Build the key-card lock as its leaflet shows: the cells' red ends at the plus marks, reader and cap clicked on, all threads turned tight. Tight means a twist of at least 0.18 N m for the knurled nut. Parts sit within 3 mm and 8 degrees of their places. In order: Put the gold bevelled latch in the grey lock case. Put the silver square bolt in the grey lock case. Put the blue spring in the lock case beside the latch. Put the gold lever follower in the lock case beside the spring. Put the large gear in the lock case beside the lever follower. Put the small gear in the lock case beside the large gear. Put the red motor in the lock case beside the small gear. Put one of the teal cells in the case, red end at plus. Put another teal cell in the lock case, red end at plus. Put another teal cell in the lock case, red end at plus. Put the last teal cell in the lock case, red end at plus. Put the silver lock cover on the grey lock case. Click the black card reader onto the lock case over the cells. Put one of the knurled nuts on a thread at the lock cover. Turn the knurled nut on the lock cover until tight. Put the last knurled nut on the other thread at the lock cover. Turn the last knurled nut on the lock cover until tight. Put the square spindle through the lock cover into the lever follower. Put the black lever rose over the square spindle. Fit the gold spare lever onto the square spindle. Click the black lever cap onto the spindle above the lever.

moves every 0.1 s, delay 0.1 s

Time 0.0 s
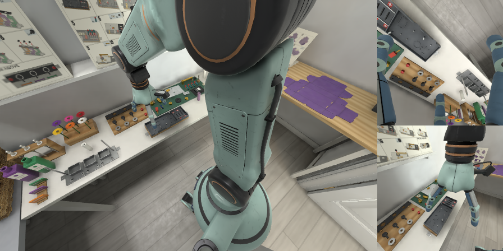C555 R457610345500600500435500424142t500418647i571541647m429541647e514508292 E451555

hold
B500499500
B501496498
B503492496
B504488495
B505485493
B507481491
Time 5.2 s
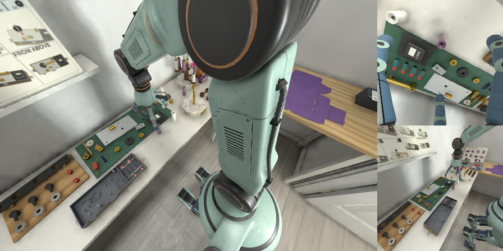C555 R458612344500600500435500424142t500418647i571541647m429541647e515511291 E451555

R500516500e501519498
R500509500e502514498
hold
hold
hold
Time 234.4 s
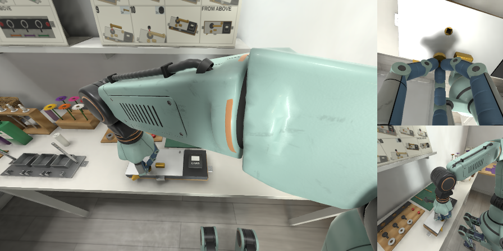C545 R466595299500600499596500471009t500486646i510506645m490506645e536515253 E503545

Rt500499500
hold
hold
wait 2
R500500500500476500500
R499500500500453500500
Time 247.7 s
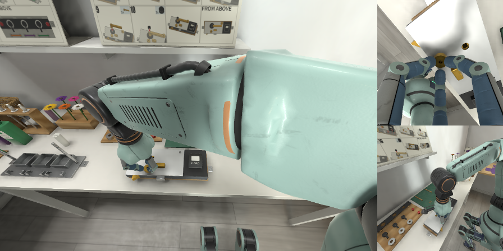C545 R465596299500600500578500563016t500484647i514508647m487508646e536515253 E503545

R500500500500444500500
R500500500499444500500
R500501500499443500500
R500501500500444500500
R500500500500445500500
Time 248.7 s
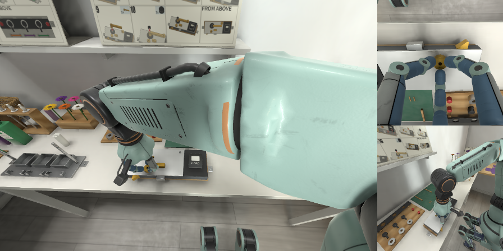C545 R465596299500600499406500534016t500484647i514508647m487508646e536515253 E503545

R500501501500444500500
R500501500500444500500
R500500500500444500500
R500500500500444500500
R500501500500444500500
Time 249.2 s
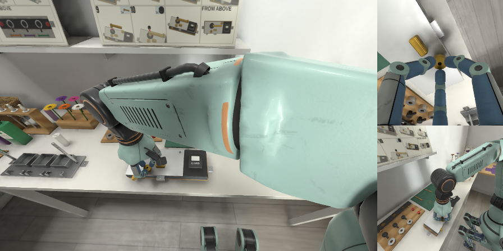C545 R465596299500600499424500435016t500484647i514508647m487508646e536515253 E503545

R500501500500444500500
R500500500500444500500
R500500500500444500500
R500500500500444500500
R500501500500447500500
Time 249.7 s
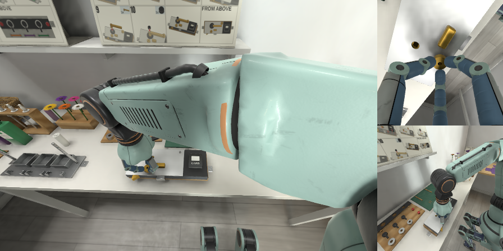C545 R465596299500600500518499402016t500484647i514508647m487508646e536515253 E503545

R500504500500467500500
R500507500500492500500
R500506500500522500500
R500505500500545500500
R500505500500555500500
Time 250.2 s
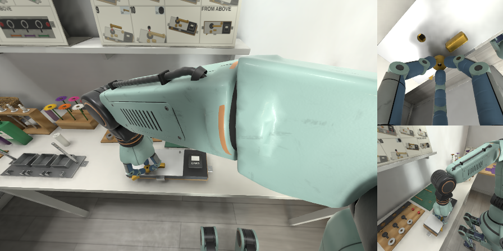C545 R465597300500600500514500401016t500484647i514508646m487508646e536515254 E503545

R500505500500557500500
R500505500500557500500m499499501
R500505500500557500500
R500505500499557499500t500501500
R500505500499557499500m499499501
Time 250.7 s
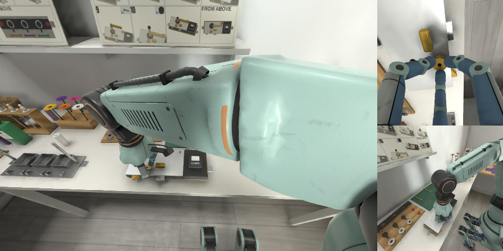C545 R465597299500600500422500438016t500484647i514508646m487508646e536515254 E503545

R500505500500558500500
R501505500500557500500
R501505500500557499500i500501501
R500506500499557499500
R500506500499558500500m498498501
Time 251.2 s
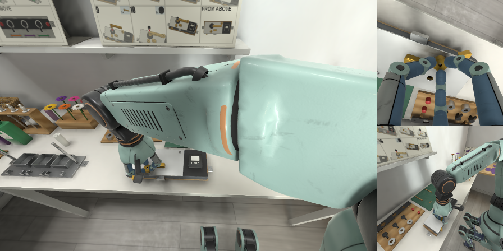C545 R465597300500600500407500537016t500484646i514508647m487509647e536515254 E503545

R501505500500558500500
R500505500500558499500
R500506500499558499500
R501506500499558499500m498497500
R501505499500557499500
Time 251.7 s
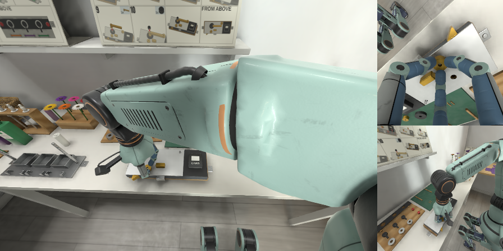C545 R465598300500600499488501599016t500484646i514508647m487509647e536515254 E503545

R500506499500557499500
R500506499500557500500t500499500
R501505499500557500500i499500500
R501505499500557499500m498497501
R500505499499558499500t500500501i499500500
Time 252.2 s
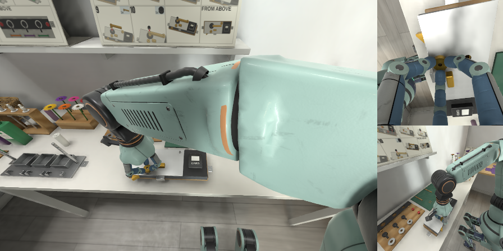C545 R465598300500600500580500560017t500484646i514508647m486508647e536515253 E503545

R500505499499558500500
R500505499500557500500
R500504499500553499500
R500499500500534499500
R500494500500513500500t500501500m500498500
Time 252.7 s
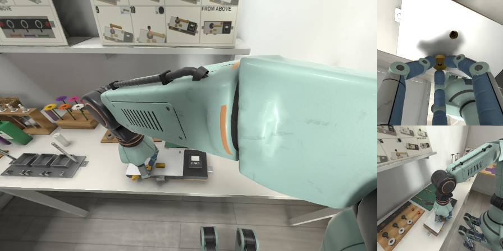C545 R465597299500600500597500474017t500483647i515508647m484507647e536515253 E503545

R500494500i498501500m501499499
Ri499500500m502501499
Ri500499500m502502500
Ri501500500m501502500
R500500500500496500500i501500500
R500500500499477500500
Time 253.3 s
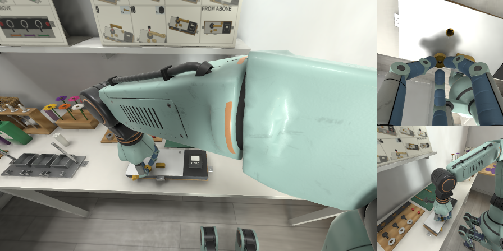C545 R465596299500600500596500472015t500484647i514508647m486508647e536515253 E503545

R500500500499456500500
R500501500500446500500
R500501500500444500500
R500500500500444500500
R500500500500444500500
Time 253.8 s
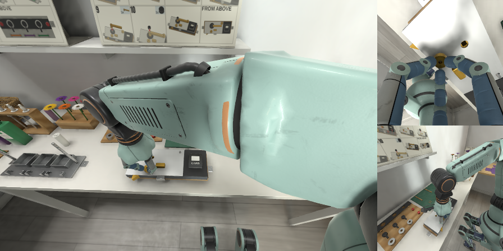C545 R465596299500600499584500554015t500484647i514508647m486508647e536515253 E503545

R500500500500444500500
R500501500500444501500
R500501500499444501500
R500500500499444500500
R500500500500444500500
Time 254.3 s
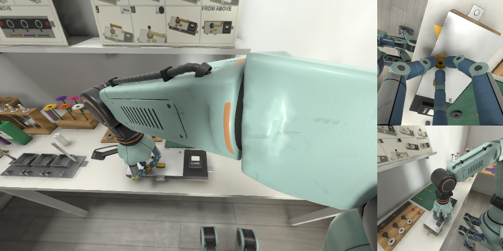C545 R465596299500600499494501600015t500484647i514508647m486508647e536515253 E503545

R500501500500444500500
R500501500500443500500
R500501500500444500500
R500500500500444500500
R500500500500444500500
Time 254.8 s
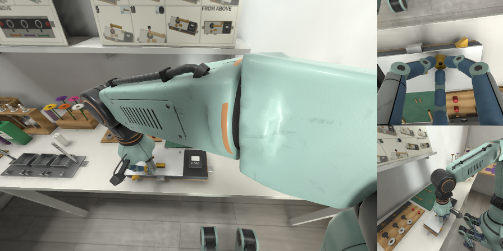C545 R465597299500600499410500544015t500484647i514508647m486508647e536515253 E503545

R500500500500444500500
R500501500500444500500
R500501500499444500500
R500500500499444500500
R500500500500444500500
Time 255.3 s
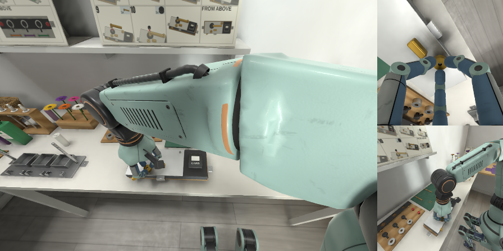C545 R465597299500600499418500443016t500484647i514508647m486508647e536515253 E503545

R500501500500444500500
R500501500500444501500
R500500500500444501500
R500500500500444500500
R499501500500448500500t500500499
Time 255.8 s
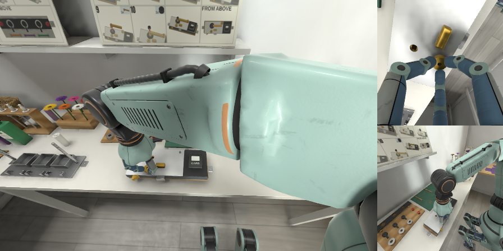C545 R465597299500600499508499400016t500484647i514508647m486508647e536515253 E503545

R499504500500467500500
R500507500500492500500
R500506500500522500500t500499500
R500506500500545500500
R501506500500555499500
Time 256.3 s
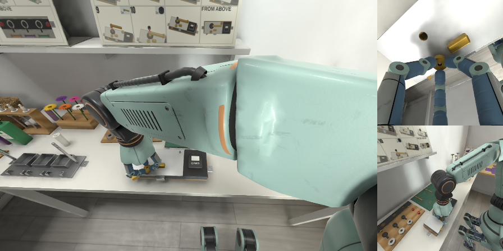C545 R465598299500600499525500403015t500484646i514507646m487508646e536515254 E503545

R501506500500557499500m499500501
R501506500500557499500
R501505500500558499500t500499501
R501506500499558499500i499501500
R501506500499557500500
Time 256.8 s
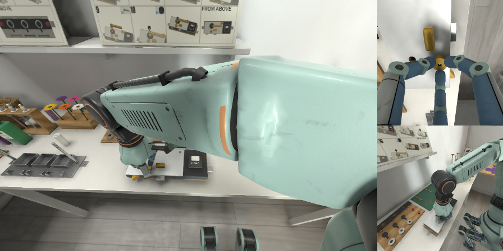C545 R465598300500600500428500430016t500484646i514508646m486508646e536515254 E503545

R501506500500557499500
R501506499500557499500t500499501
R500506499499558499500m499499502
R501506499499558500500i499500501
R501506499499558500500
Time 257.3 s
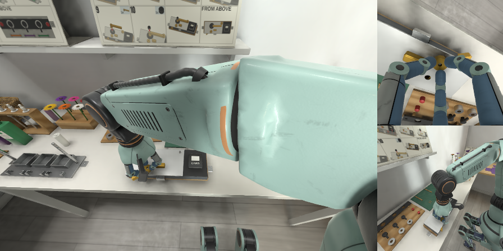C545 R465598300500600500404500528016t500484646i514509646m486509646e536515253 E503545

R500506499499557499500t500499501i499499500
R500506499499557499500
R500506499499558499500m498498501
R500506499500558500500
R500506499500558500500
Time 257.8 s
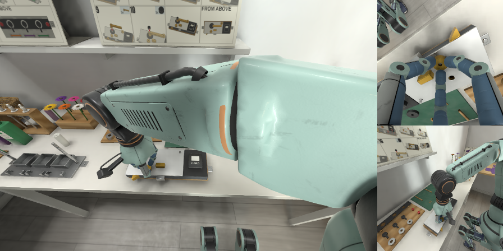C545 R465598300500600500477500597016t500484647i514508647m487509647e536515254 E503545

R500506499499557500500
R500506499499557500500m498498501
R500506499500557499500
R500506500500558499500
R500505500500557500500
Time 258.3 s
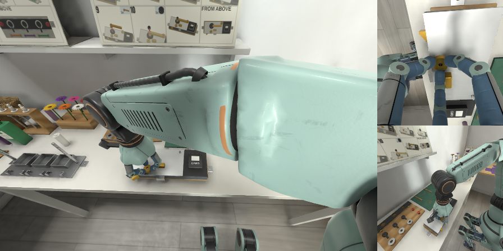C545 R465598299500600500573500568018t500484647i515508647m484508648e536515254 E503545

R500505500500558500500i497500499m501499499
R500505500499557500500t500501500
R501503500499554499500t500502499m502498498
R501497499500534499500m503496498
R501492499500513499500t500503499m504496498
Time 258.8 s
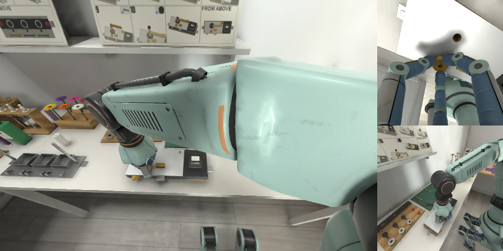C545 R465598300500600499597500477020t500482648i517503646m483509648e536515254 E503545

R501493499t500503498i495505500m504497498
R500497500i499502501m501500500
Rt500499500i501500501m500502501
Rt500499501
R500500500500496500500t500493501i506502500m494504500
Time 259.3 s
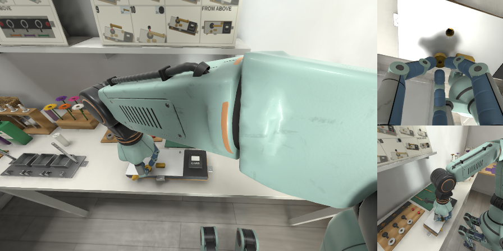C545 R465596299500600499596499471015t500484646i513508647m486508647e536515253 E503545

R500502500500477501500t500493500i507503500m494504500
R500503500500457501500i506503500
R500502500500447500500m497502500
R499500501500445500500
R499500501500445501500
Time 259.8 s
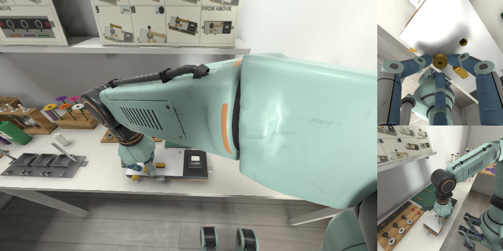C545 R465597299500600499590500544030t500477646i520511647m480512647e536515253 E503545

R500500500500444501500
R501500500500444500500
R500500500500444500500
R500500500500444500500
R500500501500444500500m502503500
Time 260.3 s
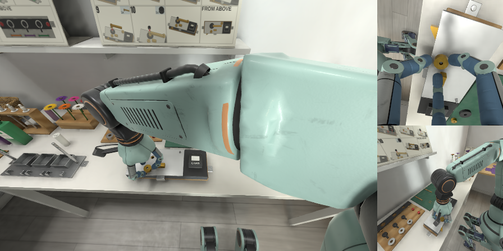C545 R465597299500600500506500600030t500477646i520511647m479509646e536515253 E503545

R500501501500444500500m501503500
R500500500500444500500m500501500
R500500500500445500500
R499500500500444500500
R500500500500445500500
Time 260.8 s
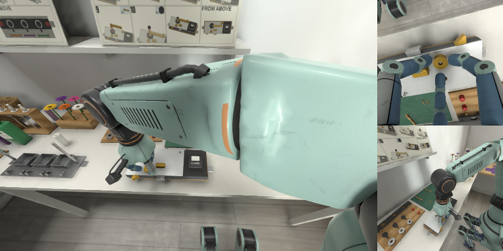C545 R465597299500600500416500555030t500477646i520511647m480512646e536515253 E503545

R500500500500445500500
R500500500499444500500
R500500500499445500500
R500500500500445500500
R499500505501444501500
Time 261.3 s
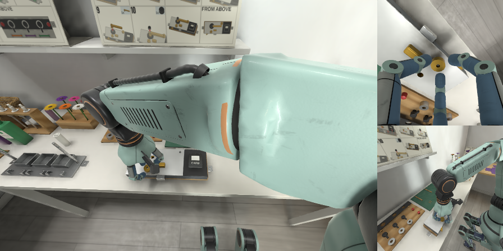C545 R465596299500600499410500456030t500477646i520511647m480512646e536515254 E503545

R499501503500444500500
R500500499500444501500
R500500499500444501500
R500500500500444500500
R500500500501445500500
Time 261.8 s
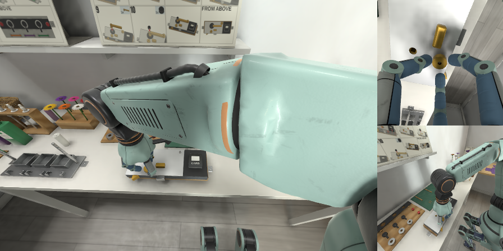C545 R465597299500600499495499400030t500477646i520511647m480512646e536515253 E503545

R500501500500449500500
R500503500500468500500
R500506500500488500500
R500507500
R500506500
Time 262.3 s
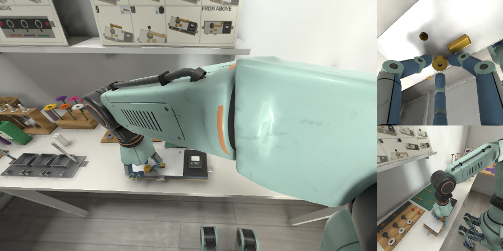C545 R465599299500600499543499410030t500477646i520511647m480512646e535515254 E503545

hold
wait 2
Rt500505500i495497500m504497500
hold
Rt500505500i495497500
Rt500499500i495497500m504498500
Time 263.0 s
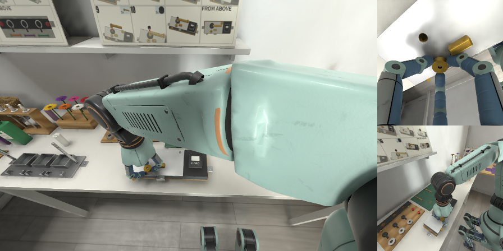C545 R465600299500600499543499409023t500480647i517510647m483510647e535515254 E503545

Ri499499499m504498500
R500501500t500507497i492496496m506497497
Rt500517493i481489489m516491490
Rt500523488i472484481m525486482
Rt500518492i477487486m521488487
hold
Rt500517492
Rm520489487
hold
R500500500500504500500
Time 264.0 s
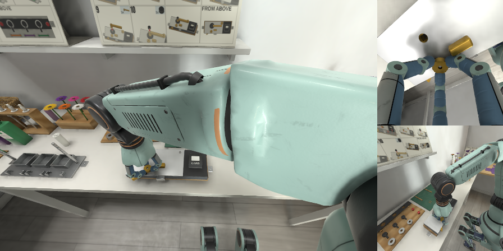C545 R465600299500600499543499410019t500482646i515509647m485508646e535515254 E503545

R500500500500510500500
R500500500500515500500
R500500500500517500500
R500500500500517500500t500517491i475490485
R500500499500517500500t500517491m519486487
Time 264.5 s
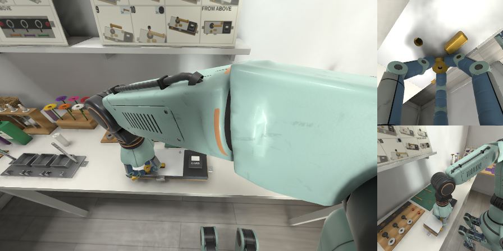C545 R465600300500600499518499402018t500483646i516506647m487511646e535515254 E503545

R500500499500517500500t500518491i473492484m519484487
R500499500500516500500t500520490i470491482m521482484
R499499500500516500500t500522487i468491479m524480481
R499500499500517500500t500523487i466491478m525479480
R499499499500517500500m524478480
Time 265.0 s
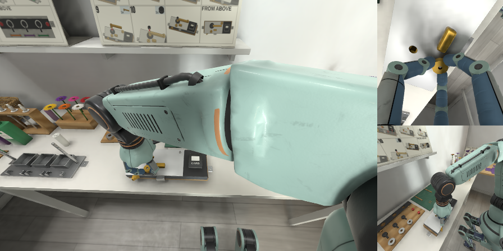C545 R465600299500600500487500401018t500483646i516505646m488512646e535515254 E503545

R499499499500517500500i465492478
R499499499500514501500i465493478m524477480
R499499500500510501500
R499499500500507500500
R499499499500506500500i465495478m523476480
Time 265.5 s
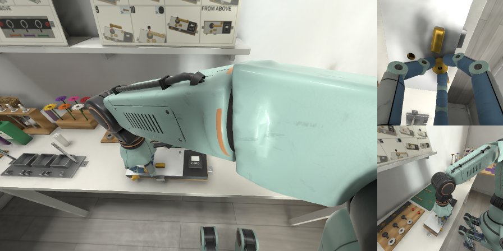C545 R465600300500600500465500406017t500483646i516504646m488512646e535515254 E503545

R499499499500506500500
R500500500500498500500i464496478m522475480
hold
hold
Rt501522487i464497478m522474480
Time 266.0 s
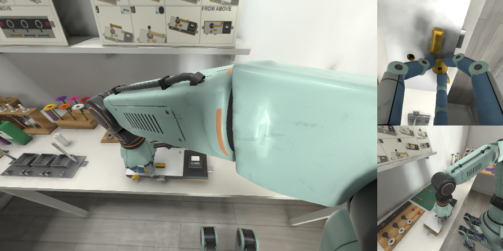C545 R466600300500600500466500406017t500484646i515505646m487512646e536515254 E503545

hold
R499500500500503500500
R499500500500510500500
R499500500500513500500t501522488i464498478m522473480
hold
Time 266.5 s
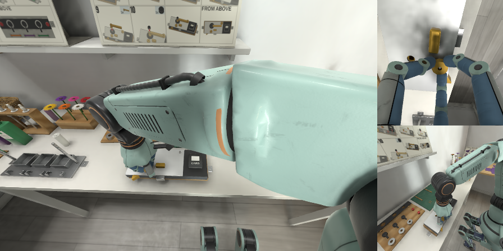C545 R466600300500600499456500410017t500484646i515506646m486511646e536515254 E503545

R499500500500503500500
hold
Rt501521488i464499478m522472479
Rt501513494i476498488m517484489
Rt500502499i496500499m503497499
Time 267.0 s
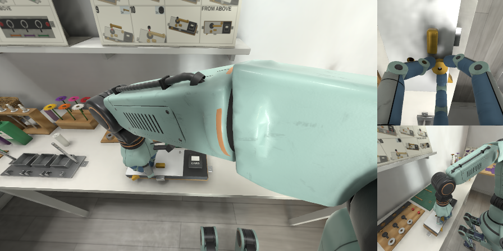C545 R466600299500600499454499411018t500483646i515506646m486512646e536515254 E503545

Rt500498500i501501500m499501500
Rt500497500i503502500m496501500
Rt500494500i506506500m493502500
Rt500493500i505507500m492501500
Rt500495500i504506500m495500500
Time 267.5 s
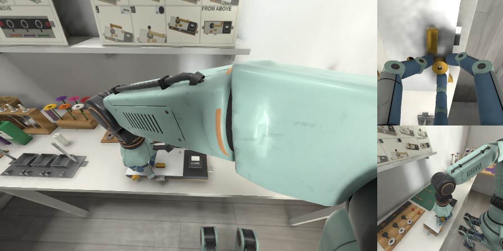C545 R465600299500600499454499411031t500477646i521510647m480514646e536515254 E503545

Ri501503500m498499500
R500499500
R500497500
R500494500
R500492500
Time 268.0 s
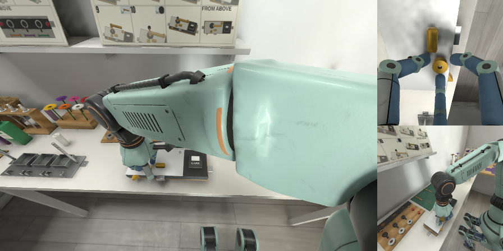C545 R465599300500600499454500411035t500475646i522513647m478513646e536515254 E503545

R503490501
R509490505500502500500
R516491509500504500500
R523492512500506500500
R529494514500508500500
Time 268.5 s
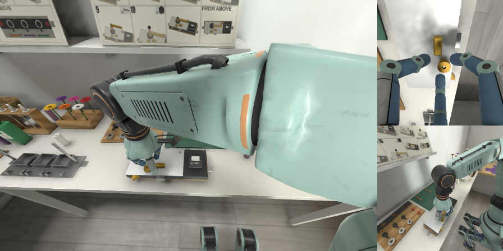C545 R472594303500600499449499414035t500475646i522513647m478513646e540514252 E503545

R535495517500511500500
R538496518500513499500
R542498520500514499500
R544500521500515499500
R546502521500516499500
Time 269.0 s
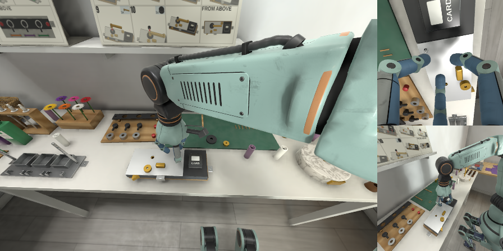C545 R493592313499600499430499429035t500474646i522513647m478513646e548512249 E503545

R546503521500517499500
R546506521500517499500
R547509520501517499500
R545511519501516499500
R544512518501515499500
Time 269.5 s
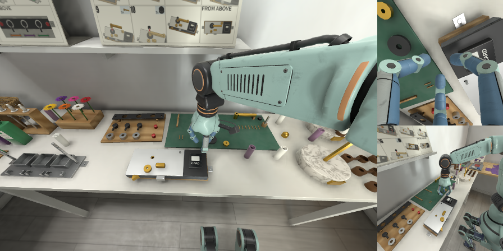C545 R518596324499600499411499454035t500474646i522513647m478513646e551511248 E503545

R540513517500514499500
R537513515500513499500
R533513513501510499500
R528512511501508499500
R522509508500506499500
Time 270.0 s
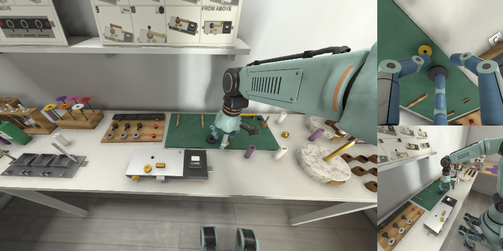C545 R537603332499600499403499475035t500474646i522513647m478513646e552513252 E503545

R515507505
R507504503501501500500
hold
hold
hold
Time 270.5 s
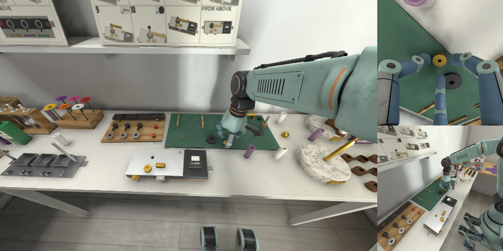C545 R541605334499600500403499478035t500474646i522513647m478513646e552513253 E503545

R500502501
R499505502499499499500
R499508502
R500509500
R500509499
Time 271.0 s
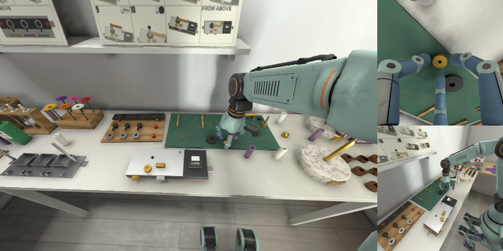C545 R541608334500600499403500477035t500474646i522513647m478513646e552514255 E503545

R500509500
R500507500
R500504500
hold
hold
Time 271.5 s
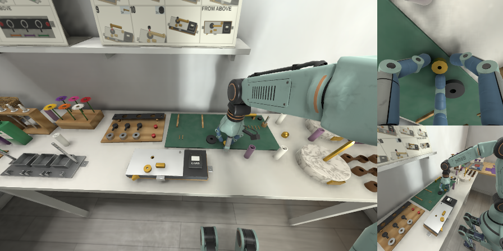C545 R541611334500600499403500477035t500474646i522513647m478513646e552514256 E503545

hold
Rt500504500i496497500m504498500
hold
Ri496497500m504497500
Rt500504500i495497500m504497500
Ri495498500m504497500
Rt500504501i495498500m504498500
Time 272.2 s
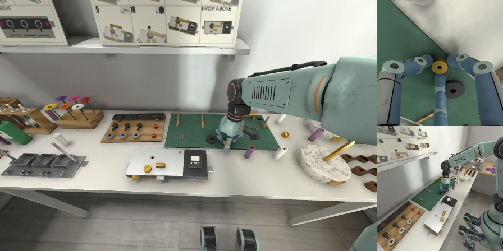C545 R541611334500600499403500477024t500480646i517510647m483510646e552514256 E503545

Rt500499500i498499499m501500500
Rt500504498i494496497m506497497
Rt500508496i489493494m511494494
Rt500511495i486492492m513492492
Rm512492493
